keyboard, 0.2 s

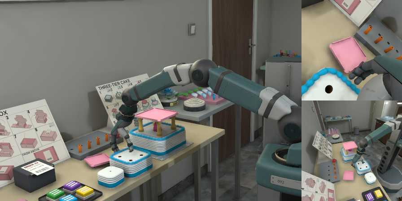R -143 576 1415, 22 95 -23, -72 32 62, 77, tips 15 1 124, 24 92 125, 6 92 125. Base. Camera 1413, -1 25 97, 100 5 0

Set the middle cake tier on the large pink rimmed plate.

> f9
